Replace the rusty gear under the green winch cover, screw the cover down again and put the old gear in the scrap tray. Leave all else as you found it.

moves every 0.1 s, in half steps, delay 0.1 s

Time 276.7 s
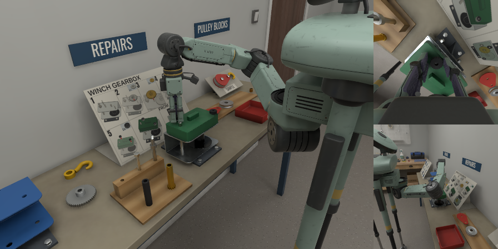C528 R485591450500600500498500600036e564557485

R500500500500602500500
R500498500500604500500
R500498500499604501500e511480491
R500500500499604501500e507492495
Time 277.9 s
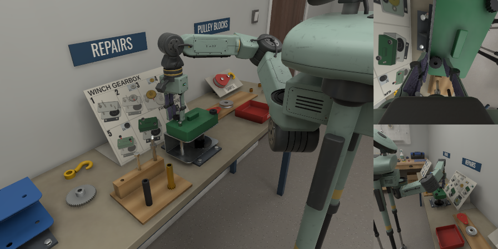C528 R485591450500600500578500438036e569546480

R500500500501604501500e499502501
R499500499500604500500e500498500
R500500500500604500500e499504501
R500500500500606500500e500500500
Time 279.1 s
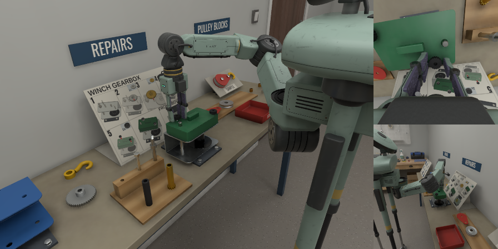C528 R485591450500600500429500430036e568547481

R500500500500394500500
R499500499500394500500e491522508
R499500499500394500500e500500500
R499500499500392500500e501496499
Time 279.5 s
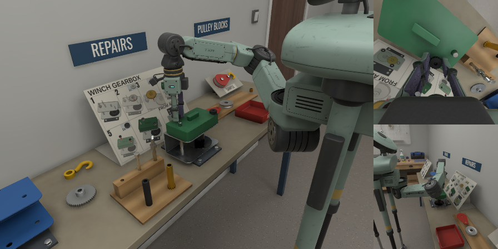C528 R485591450500600500495500400027e565555484

R499500499500392500500e500498500
R499500499500394500500e499504501
R499500499500396500500e501494499
R499500499500396500500e497502500
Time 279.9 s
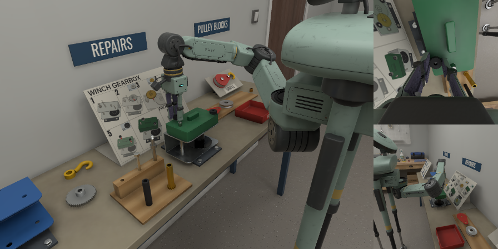C528 R485591450500600500566500425027e565555484

R499500499500396500500e500500500
R499500499500394500500e500500500
R499500499500394500500e501494499
R499500499499392499500e497502500
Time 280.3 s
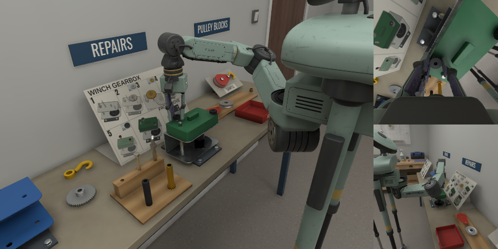C528 R485591450500600500600500490027e565555484

R499500499499394499500e500500500
R499500499500396500500e501496499
R500500497500396500500e500498500
R500500497500394500500e503492497
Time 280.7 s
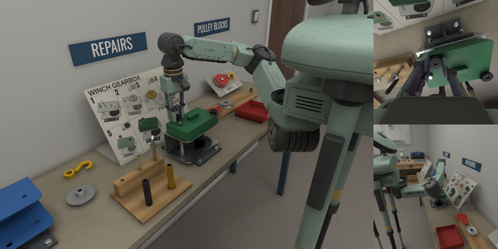C528 R485591450500600500578500562027e565555484

R500500497500392500500e497502500
R500500497500392500500
R499500499499400499500e492512503
R500500497499436499500e503490497
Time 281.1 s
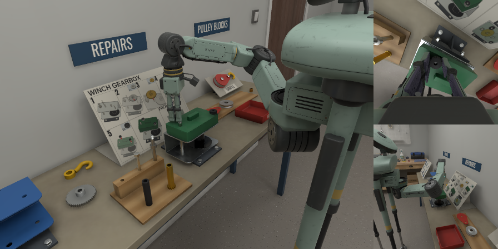C528 R485591450500600500513500599026e564557484

R500500497500476500500
hold
hold
R500500497500502500510
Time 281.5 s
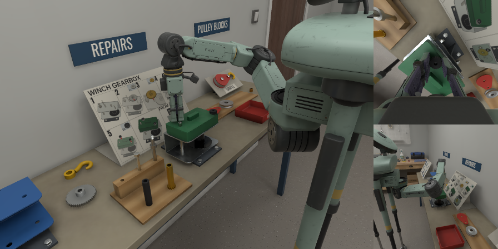C528 R485591450500600500485500599026e565555484

R500500497500512500509
R500500500500550500500
R501500501500590500500
R500498500500610500500e523446477
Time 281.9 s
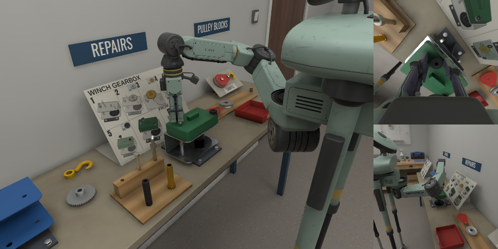C528 R485591450500600500499500600037e565554483

R500498500500616500500e515460484
R500500500500616500500e509478490
R500502500499616501500e503498500
R500500500499614501500e497508503
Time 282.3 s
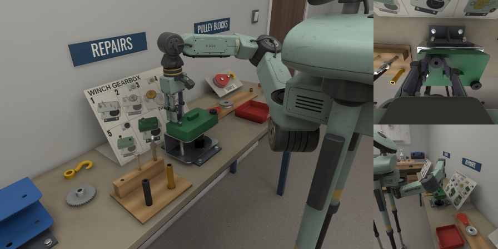C528 R485591450500600500573499569036e568546480

R500498500500614500500e500500500
R500500500500616500500e500502500
R500500500500618500500e503494497
R500500500500616500500e501498499
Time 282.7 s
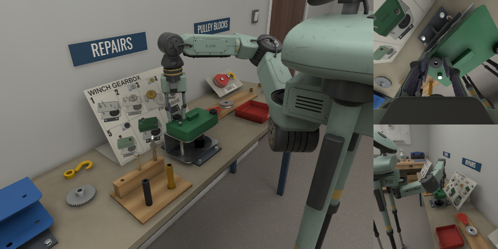C528 R485591450500600500600500493036e568546480

R500500500500616500500e497506503
R500500500500614500500e499502501
R500500500500616500500e500498500
R500500500500614500500e500500500
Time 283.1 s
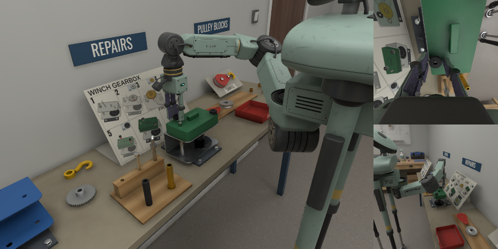C528 R485591450500600500561500421036e568546480

R500500500500616500500e500502500
R500500500500614500500e500502500
R500500500500614500500e499502501
R500500500500614500500e501496499
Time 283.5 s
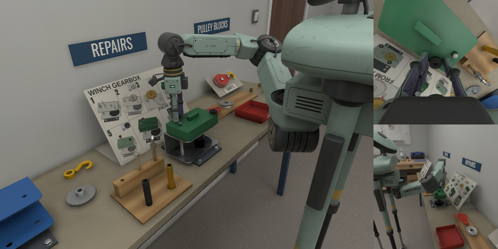C528 R485591450500600500483500402036e569546480

R500500500500610500487e499502501
R500500500500572500500e497506503
R500500500500524500500
R500500500500464500500
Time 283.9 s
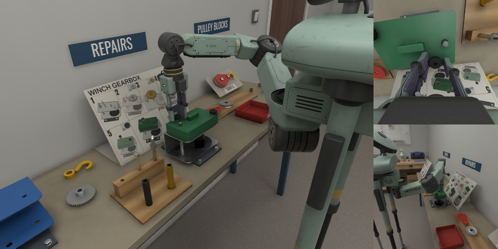C528 R485591450500600499423500436032e569546481

R499500499500420500500
R499500499500396500500
R499500499500390500500e484534512
R499500499500392500500e492518506
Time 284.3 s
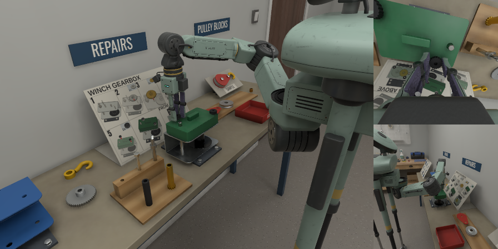C528 R485591450500600500457500410027e566552483

R499500499500392500500e501498499
R499500499500392500500e499504501
R499500499500392500500e501500501
R499500499499392501500e501502501
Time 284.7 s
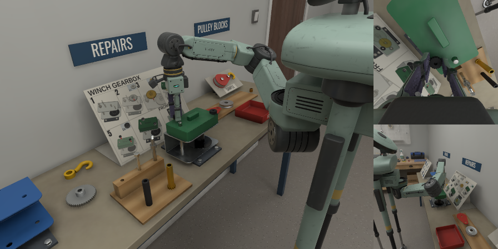C528 R485591450501600500532500405027e565554484

R499500499499392501500e504496498
R499500499500394500500e499504501
R499500499500392500500e499502501
R499500499500392500500e501496499
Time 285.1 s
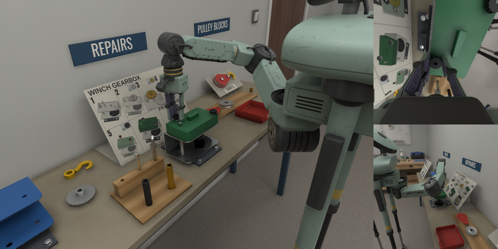C528 R485591450500600500589500454027e565554484

R499500499500392500500e500500500
R499500499500394500500e500502500
R499500499499392499500e499504501
R499500499499392499500e501494499
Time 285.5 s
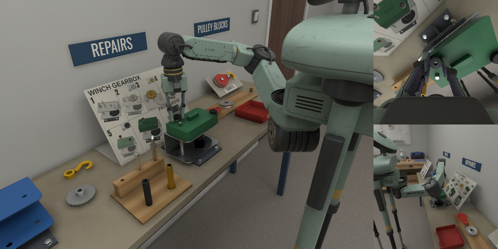C528 R485591450500600500596500528027e565555484

R500500497500394500500e501496499
R500500497500392500500e501496499
R500500497499390499500e493514505
R500500497499390499500e493512505
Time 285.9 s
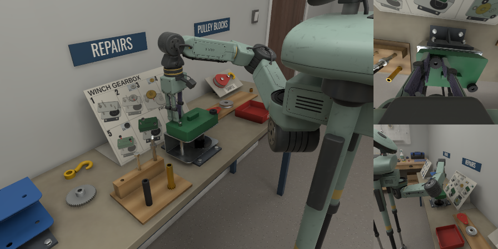C528 R485591450500600500551500586027e565554484

R500500497500398500500e495508503
R500500497500434500500
hold
hold
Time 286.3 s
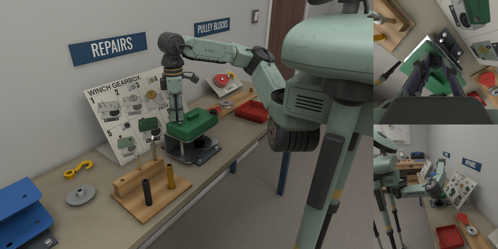C528 R485591450500600500487500599027e564556484

hold
R499500499499500499510
R499500499500510500509
R500500497500548500500
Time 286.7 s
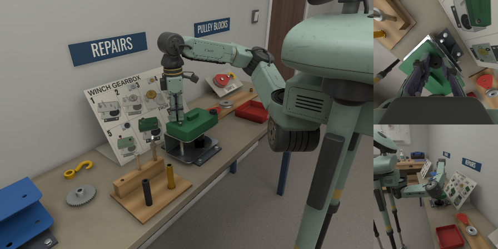C528 R485591450500600500486500599028e564557485

R501500499500590500500e520454483
R501500501500612500500
R501500501500616500500
R500500500499616501500e511476488
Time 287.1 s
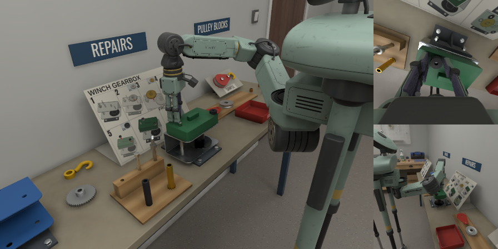C528 R485591450500600501547499588036e567549482

R500500500499616501500e504496498
R500500500500614500500e500504503
R500500500500614500500e499502501
R500500500500614500500e499504501
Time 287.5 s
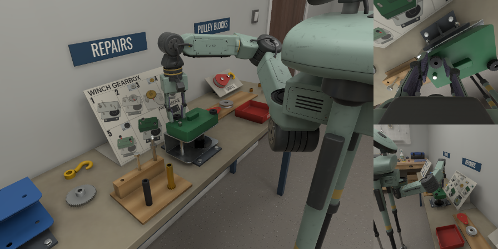C528 R485591450500600500597500523036e568546480

R500500500500614500500e503496497
R500500500500616500500e501498499
R500498500500616500500e497506503
R500498500500614500500e500500500
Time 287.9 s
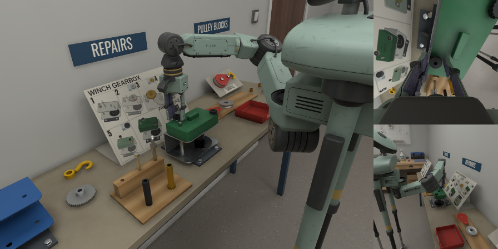C528 R485591450500600500583500445036e569545480

R500500500500616500500e501502501
R500500500500616500500e503494497
R500500500500618500500e501498499
R500500500500614500500e497506503
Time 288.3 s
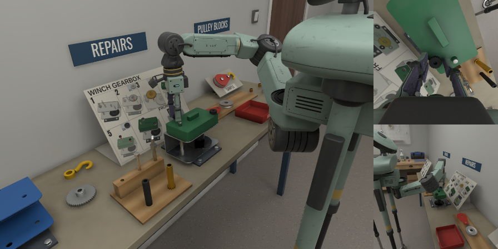C528 R485591450500600500514500401036e569545480

R500500500500614500500e499502501
R500502500500616500500e500498500
R500502500500610500487e496510504
R500500500500572500500e495514506
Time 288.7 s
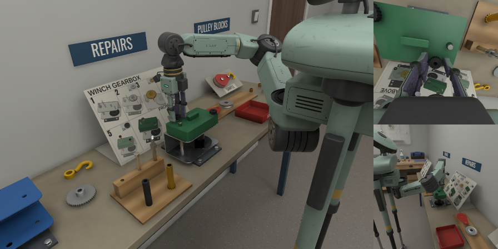C528 R485591450500600500445500417036e569545480

R500500500500524500500
R500498500503464500500
R499498499500418500500
R499498499500396500500
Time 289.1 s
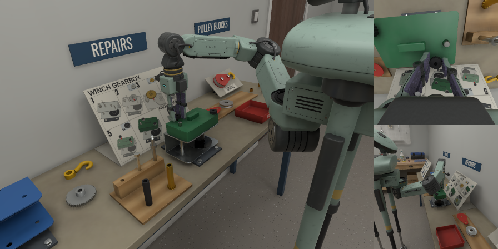C528 R485591450500600500434500425027e568548481

R499498499500392500500e491526510
R499498499500394500500e496510504
R499498499500392500500e503498500
R499498499500392500500e499504501
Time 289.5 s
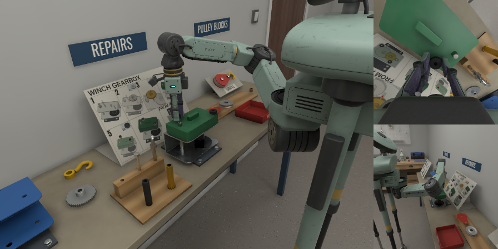C528 R485591450500600500503500400026e565554484

R499498499500390500500e500500500
R499498499500392500500e501496499
R499498499500392500500e500498500
R499498499499394499500e500500500
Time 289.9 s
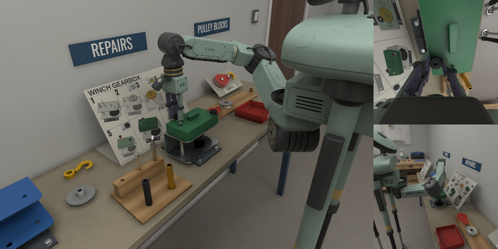C528 R485591450500600501572500431026e565554484

R499498499499392499500e496504502
R499498499499392499500e501494499
R499498499499392499500e501494499
R499498499500392500500e500494497
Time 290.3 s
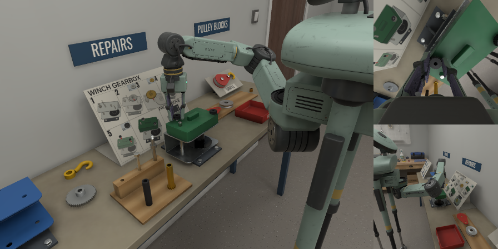C528 R485591450500600500600500500026e565554484

R499498499500392500500e496506502
R500498497500394500500e497500500
R500498497499394499500e500494497
R500498497499392499500e499498499
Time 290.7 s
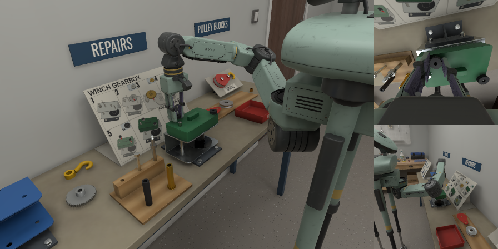C528 R485591450500600500572500569026e565555484

R500498497500392500500e500500500
R500498497500394500500e496504502
R500498497500402500500
R500498497500436500500
